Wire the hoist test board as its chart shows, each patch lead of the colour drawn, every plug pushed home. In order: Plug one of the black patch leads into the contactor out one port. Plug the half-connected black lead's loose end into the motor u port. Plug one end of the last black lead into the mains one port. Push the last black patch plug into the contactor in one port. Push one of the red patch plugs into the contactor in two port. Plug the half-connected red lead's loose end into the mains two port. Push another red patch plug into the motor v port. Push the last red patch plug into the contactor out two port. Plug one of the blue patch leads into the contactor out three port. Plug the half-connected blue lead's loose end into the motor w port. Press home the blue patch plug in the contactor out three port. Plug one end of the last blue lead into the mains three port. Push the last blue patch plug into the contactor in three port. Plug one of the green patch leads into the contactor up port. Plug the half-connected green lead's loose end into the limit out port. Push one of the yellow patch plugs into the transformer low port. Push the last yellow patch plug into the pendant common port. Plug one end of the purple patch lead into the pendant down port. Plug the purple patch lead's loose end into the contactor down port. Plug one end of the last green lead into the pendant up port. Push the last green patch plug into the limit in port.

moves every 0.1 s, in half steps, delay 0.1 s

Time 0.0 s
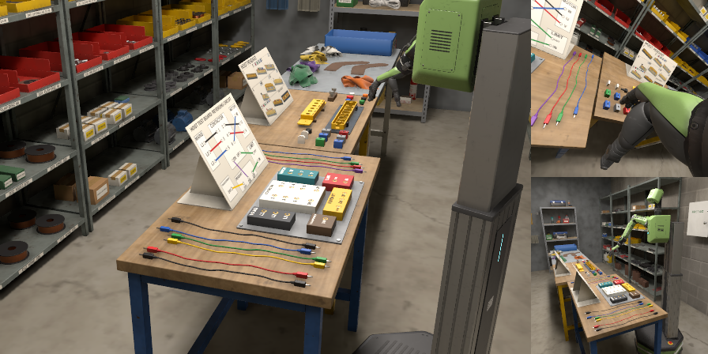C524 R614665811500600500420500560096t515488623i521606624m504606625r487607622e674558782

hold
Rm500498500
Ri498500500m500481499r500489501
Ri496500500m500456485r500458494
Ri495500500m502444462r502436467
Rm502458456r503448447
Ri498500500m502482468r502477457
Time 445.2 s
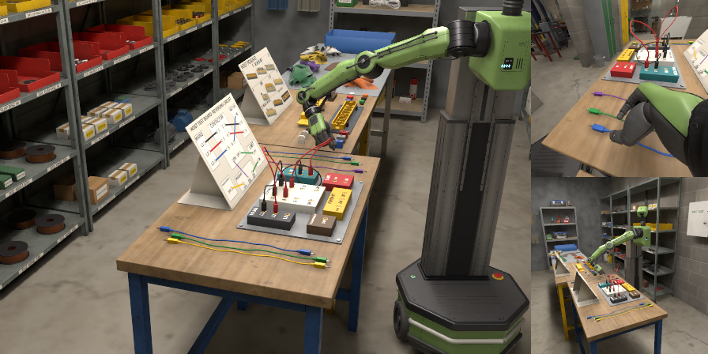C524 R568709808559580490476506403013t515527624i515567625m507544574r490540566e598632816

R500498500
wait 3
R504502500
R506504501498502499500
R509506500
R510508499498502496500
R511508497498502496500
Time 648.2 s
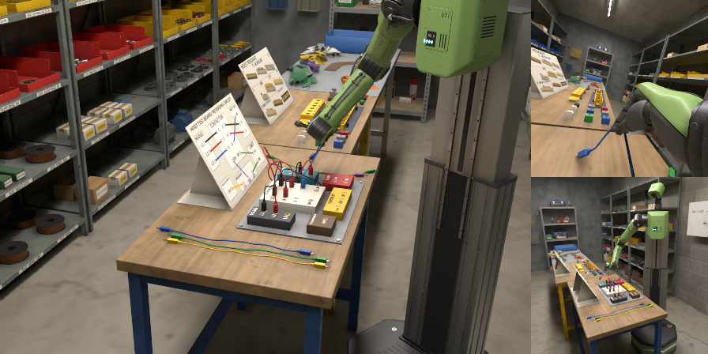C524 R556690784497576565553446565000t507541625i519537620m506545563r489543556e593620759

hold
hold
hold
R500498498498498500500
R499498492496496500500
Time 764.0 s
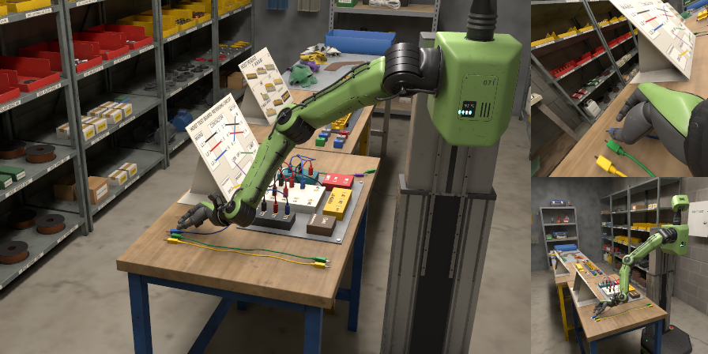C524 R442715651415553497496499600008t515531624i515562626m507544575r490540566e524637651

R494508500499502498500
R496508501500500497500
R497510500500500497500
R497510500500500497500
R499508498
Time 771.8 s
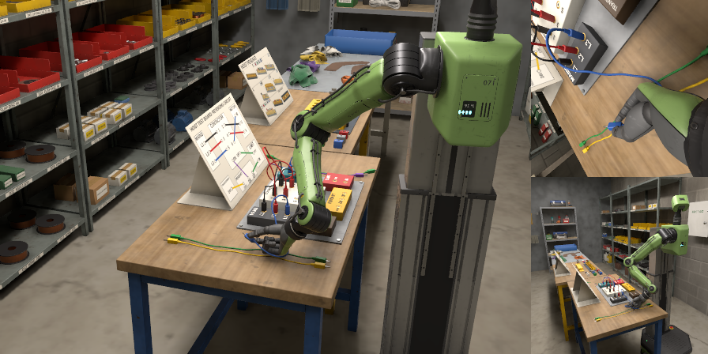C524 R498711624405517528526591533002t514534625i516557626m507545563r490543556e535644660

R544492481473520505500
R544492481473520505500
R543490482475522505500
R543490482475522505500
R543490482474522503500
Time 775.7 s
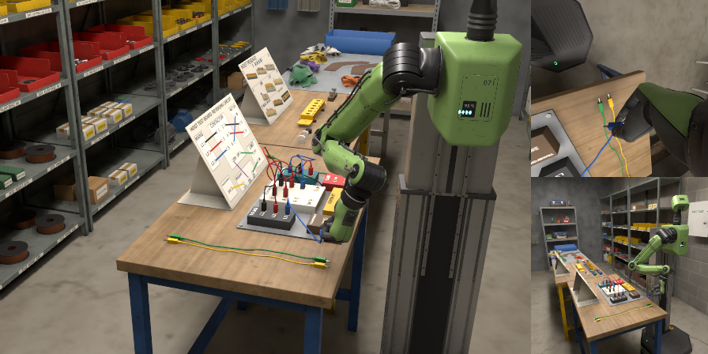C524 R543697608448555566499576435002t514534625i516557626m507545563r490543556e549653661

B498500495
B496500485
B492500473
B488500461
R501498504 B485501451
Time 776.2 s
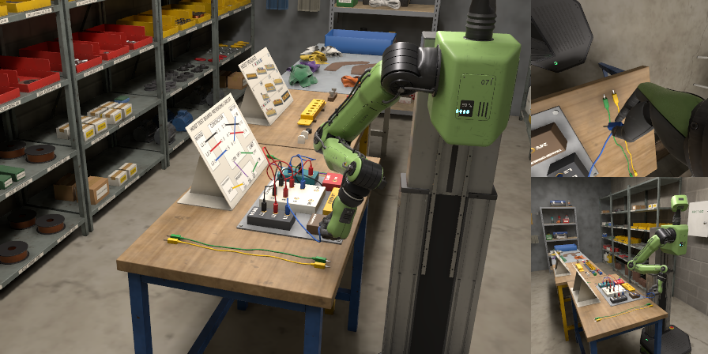C524 R542697617453555569495576436002t514534625i516557626m507545563r490543556e552653669

B482501441
R500500503 B480501434
B478502427
B476502421
B475502418
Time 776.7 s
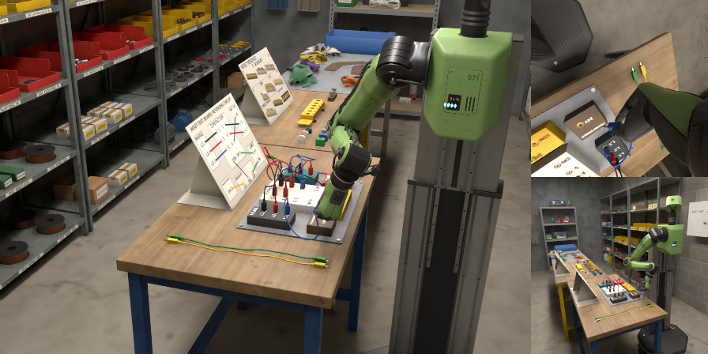C524 R545697649470555578480576439002t514534625i516557626m507545563r490543556e567653697

B474502416
B474502415
B474502417
B476502421
B477502426
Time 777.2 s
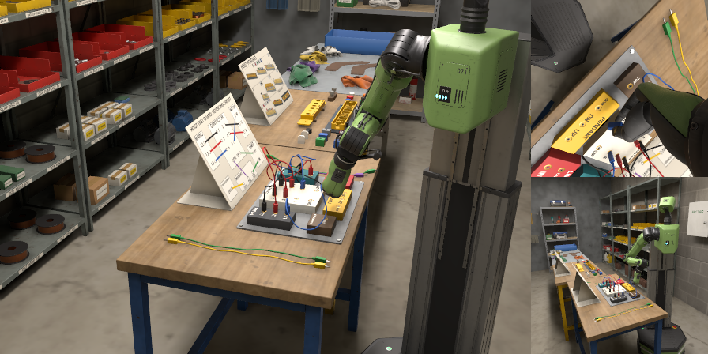C524 R558697686494555583463576447002t514534625i516557626m507545563r490543556e593653726

B479502433
B482502441
B485501450
B488501462
B491501472
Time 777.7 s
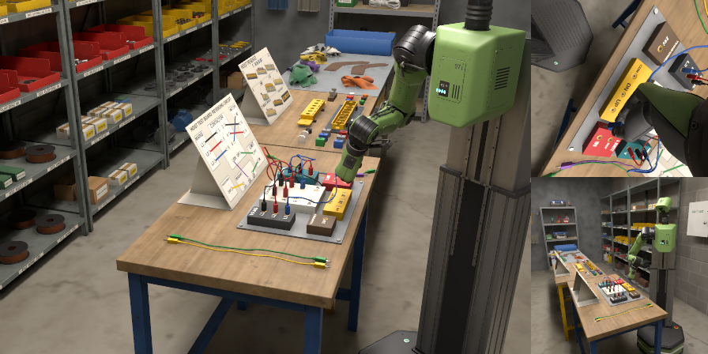C524 R573697708511555583453576456002t514534625i516557626m507545563r490543556e615653740

B494501483
R498498498
hold
hold
hold
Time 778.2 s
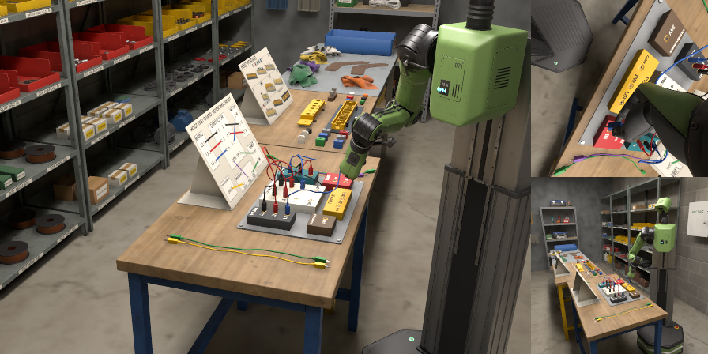C524 R576697711514555582451576457002t514534625i516557626m507545563r490543556e619653742

R500500500
hold
hold
hold
hold
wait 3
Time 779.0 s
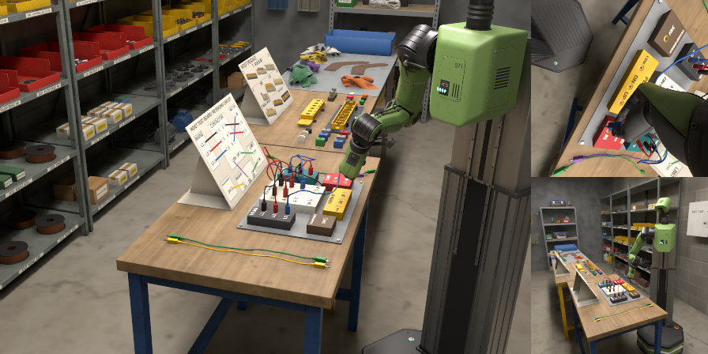C524 R576697711514555582451576457002t514534625i516557626m507545563r490543556e619653742

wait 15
R500494500
R500482500e500482500
R500466500e500464500
R500452500e500454500
R500444500e496454502
R500444500e496454502
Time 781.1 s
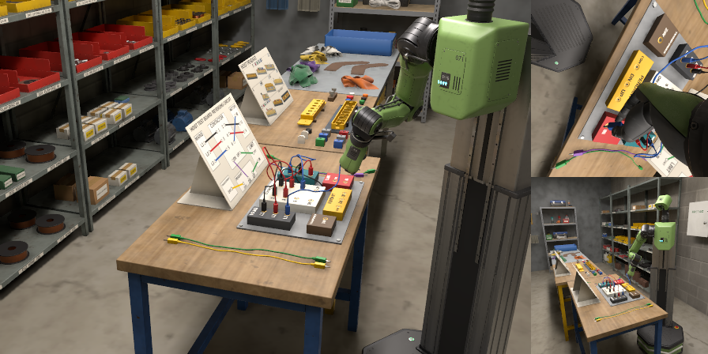C524 R576689711514555582451576457002t514534625i516557626m507545563r490543556e619645742

R500450500e498454502
R500452500e498454500
R500454500e500454500
R498458500e500454500
R498466502e502454500
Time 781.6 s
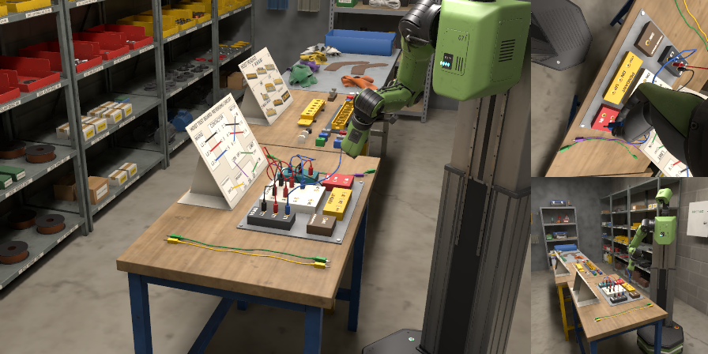C524 R576676711514555582451576457002t514534625i516557626m507545563r490543556e619632742

R500480502e502470500
hold
hold
hold
hold
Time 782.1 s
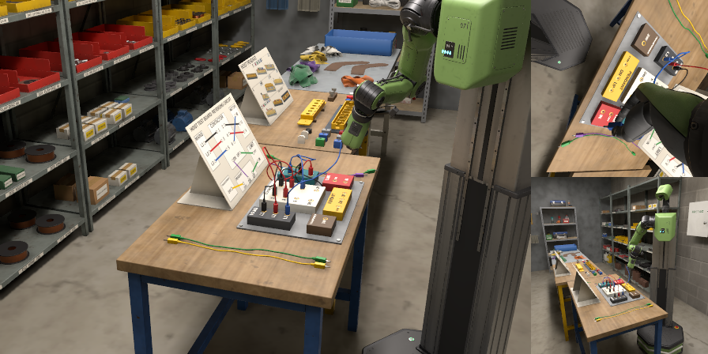C524 R576672711514555582452576457002t514534625i516557626m507545563r490543556e619628742

hold
hold
hold
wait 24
R492508496496496504500
R482520491492490506500
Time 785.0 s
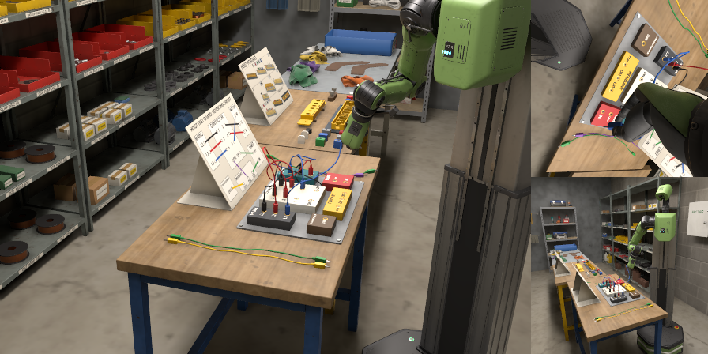C524 R575673711513556582451575456002t514534625i516557626m507545563r490543556e619628742

R474528489488484510500
R470532485484480511500
R469536483480478513500t502513496i502487496
R469536481477476515500t503516495i503485495
R471532479477476515500t503518494i503483493
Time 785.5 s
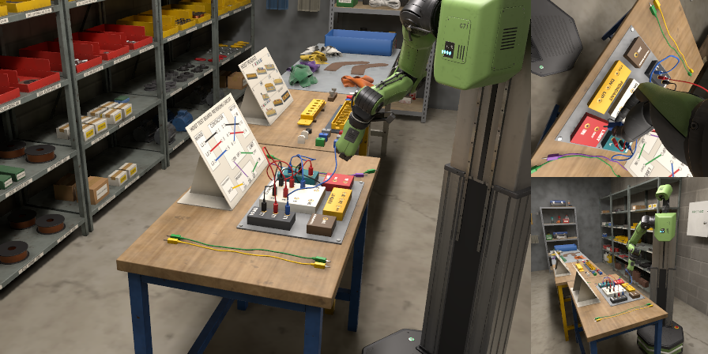C524 R566682706492568573454562437002t514534625i516557626m507545563r490543556e620624746

R473530479477476515500t503521493i503480492
R477526479478476513500t503523492i503478491
R481522481478476513500t504525490i505476489
R487516484478476511500
R492510486480476509500
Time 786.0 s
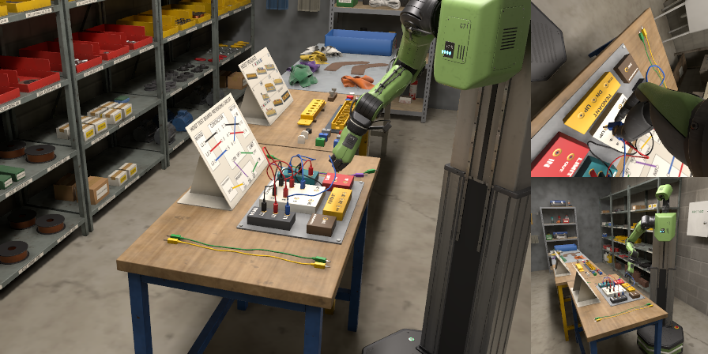C524 R559689701470578554463543418001t513535624i516557626m507545563r490543556e619617753

R498502492482478507500t504521492i504479491
R502496496484480503500t503514496i503485495m500500499r500501499
R500494498488482502500t502512497i502488496
R494492498488484502500
R482492495488482502500i501487495
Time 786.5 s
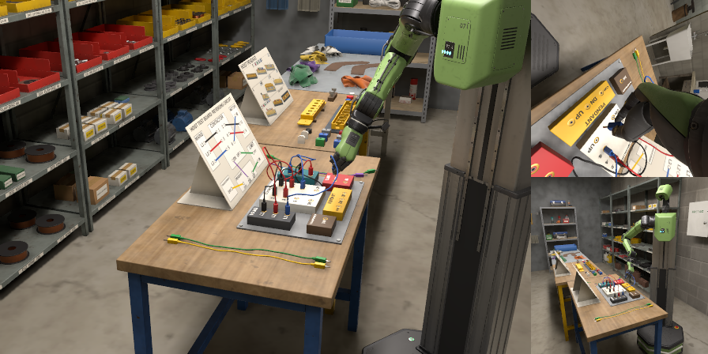C524 R558688699459583537477530407002t513535625i516557626m507545562r490544555e611605760

R470494491488480504500t503513496
R458496489488480506500
R450494486488480508500
R446496486488480510500
R444496486488482510500
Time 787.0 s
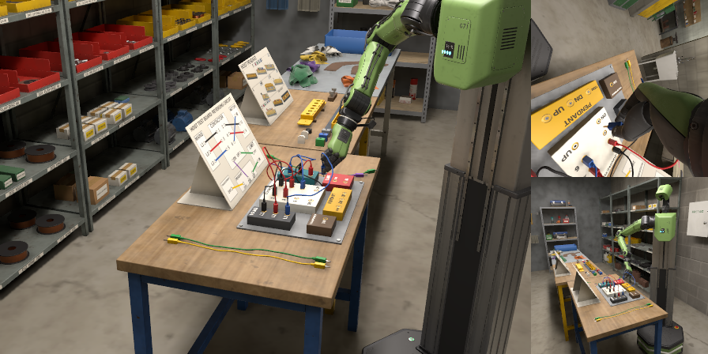C524 R547687695449584519493518402002t514535625i516557626m507545562r490544555e597597763

R444500492486488510500
R448504496486494510500
R458512503488504508500
R468520507490512506500
R478528509490516504500
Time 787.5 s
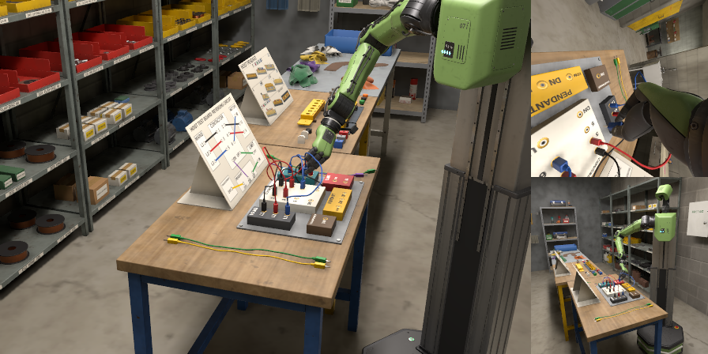C524 R535689695442581509494506400002t514535625i516557626m507545562r490544555e595601761

R484532507490518504500
R488536506492520502500
R492538504494520502500
R498536500496518502500
R500532496498514500500
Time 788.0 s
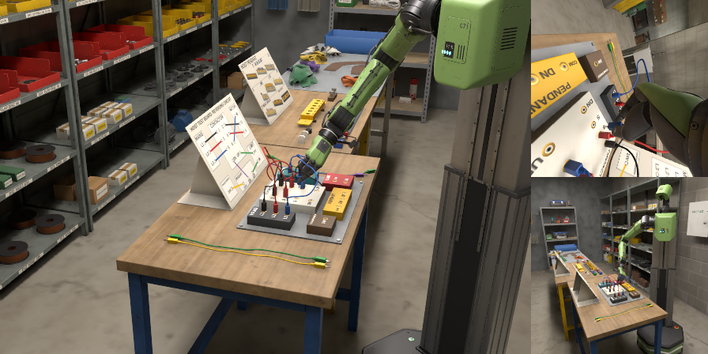C524 R532698696442581513477499403002t514535625i516557626m507545562r490544555e605614755

R502524496498512500500
R502518496500508500500
R500510496500504500500
hold
hold
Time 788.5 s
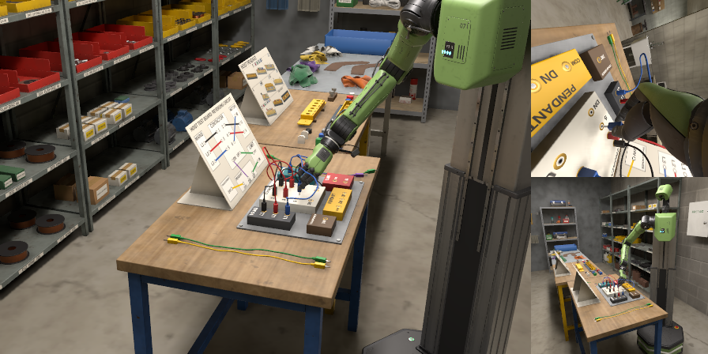C524 R532702696443581516471498404002t514535625i516557626m507545562r490544555e609619751

hold
R498502502496500500500
R496506504494500502500
R494508502
R494506498498504500500
R494506498
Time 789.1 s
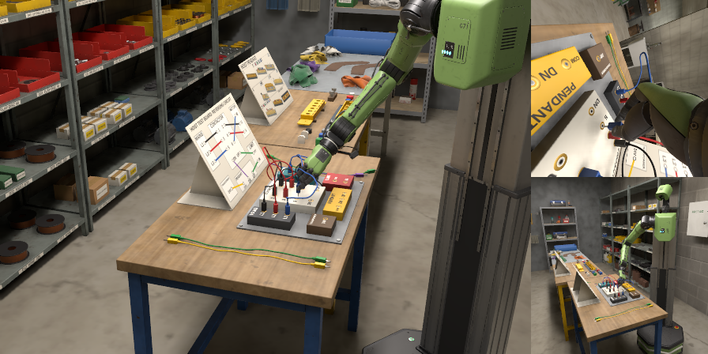C524 R531703696443581514470495405002t514535625i516557626m507545562r490544555e609620750

R496506498500504500500
R496504498
R496504498500502500500
R496504498500502500500
R498504498500502500500
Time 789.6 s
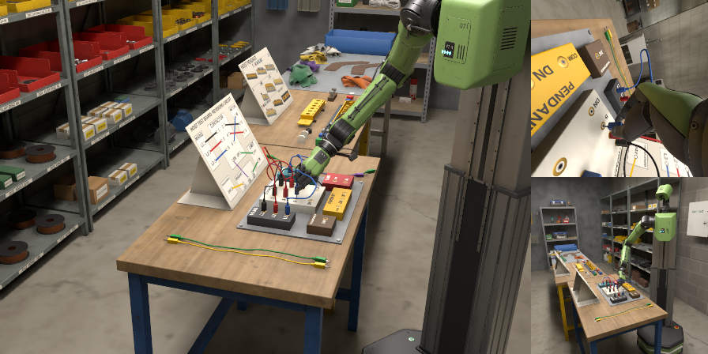C524 R530704696443581515468495405002t514535625i516557626m507545562r490544555e610622748

R498504500500502500500
R500504500
R502504500
hold
hold
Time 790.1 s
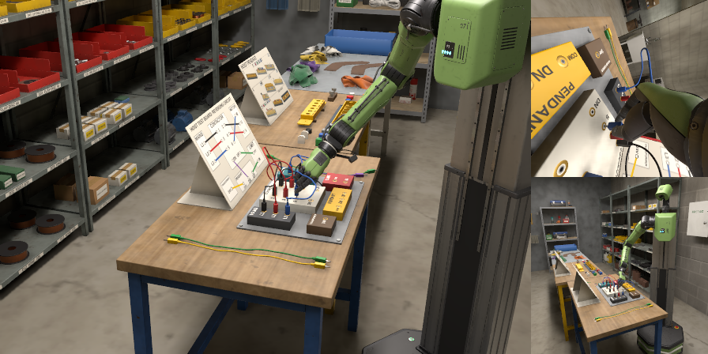C524 R530705695443581515467495406002t514535625i516557626m507545562r490544555e610623748

Rt503516495i503485495
Rt503518494i503482494
Rt503520493i503480492
R500502502t504525490i504475489m500500501r500499501
Rt504528488i505472487
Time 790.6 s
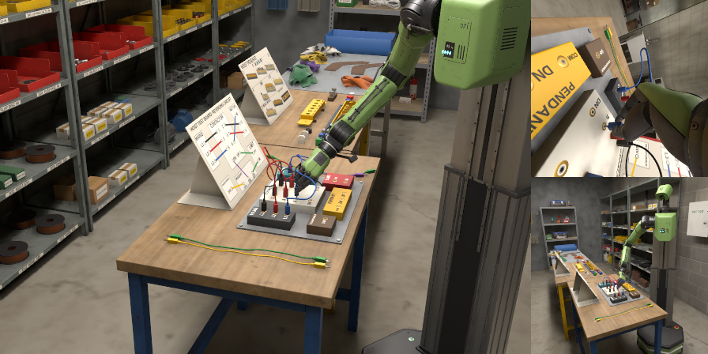C524 R530705695443581515467495406001t513535625i516557626m507545562r490543555e610623748

R498504502502500500500t504526490i505475489
Rt504528488i505472486
Rt505531486i505469484
Rt506534484i507466482
R500506504
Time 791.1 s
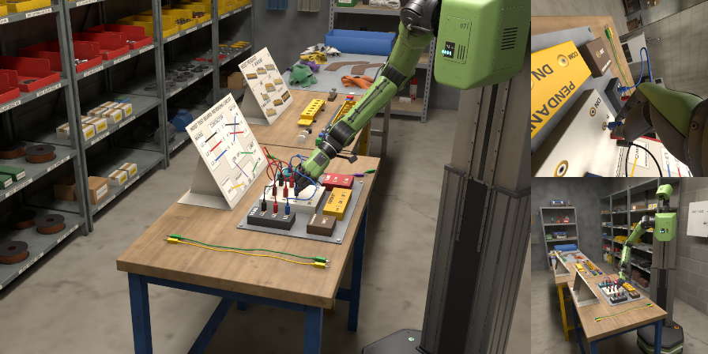C524 R530705695443580516467495406000t513536625i516557626m507545563r490543556e610624747

hold
R502508504500502498500
R500510504
R500512506502502498500
R500510506
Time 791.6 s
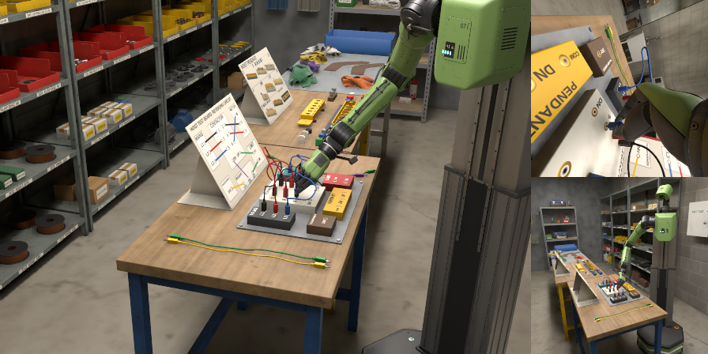C524 R530706695443580516466495406000t512536624i516557626m507545563r490543556e611624746

R502512506502502498500
hold
hold
hold
R498502512502500498500t508532485i507467483
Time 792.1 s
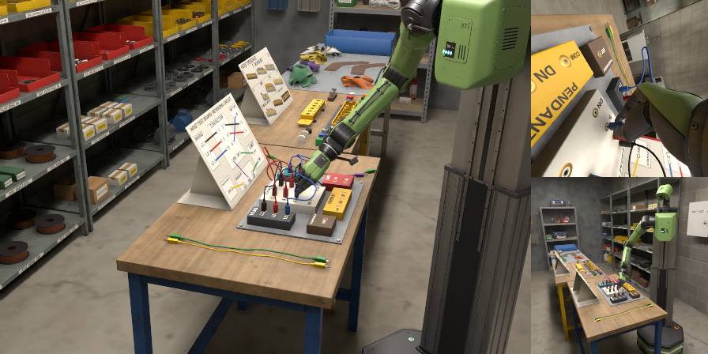C524 R530707695443580517466495406000t511536624i516557626m507545563r490543556e611625746

R498498512500498500500t507531486i506468484
R498498510500498500500
Rt505530487i506469485
R498502506
Ri505469485
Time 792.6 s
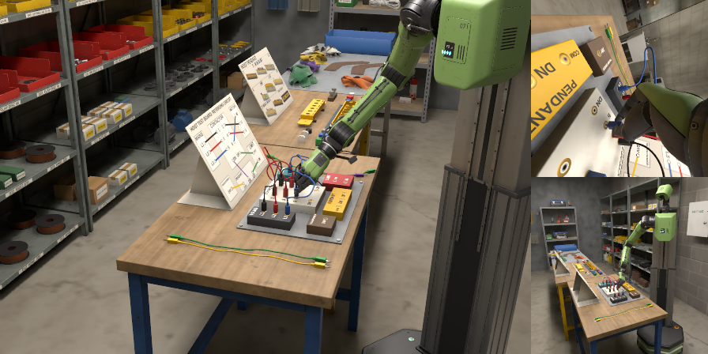C524 R530706696443581516467495406000t514536625i516558626m507545563r490543556e610624747

R498504506
R500506506t504529487
R502508506i505469485
R504508508
R502508508502502498500
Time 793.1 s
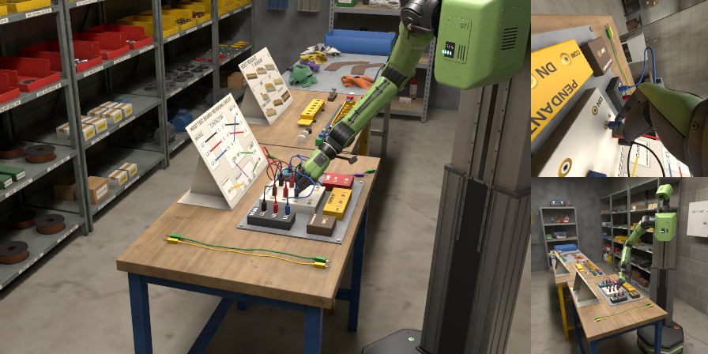C524 R530706696443580515467495406000t514536624i516558626m507545563r490543556e610624747

R500510508
R498510508
hold
hold
hold
R502502508502500498500
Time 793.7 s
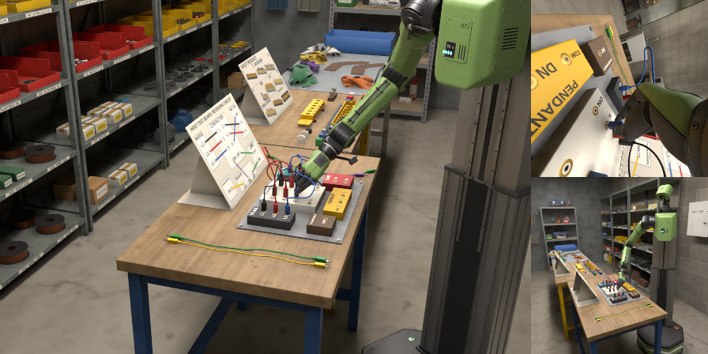C524 R530707696443580516466495406000t513536624i516558626m507545563r490543556e610624746

R504498506502498498500
R504498506502496500500
hold
R502502504
R500502504500502498500
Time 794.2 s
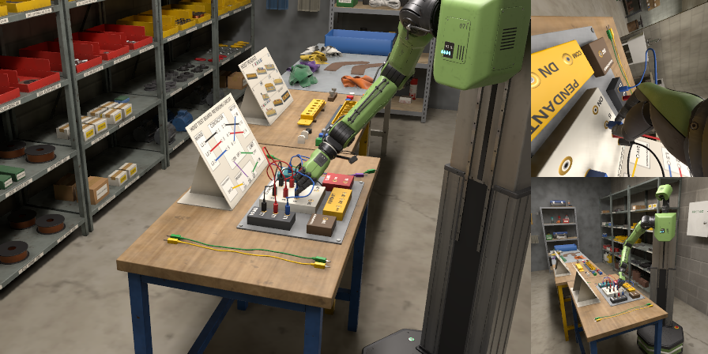C524 R530706696442580515468495405000t515536625i516558627m507545563r490543556e610623747

R500504504
R502506506
R506506506
R506506508
R504508508
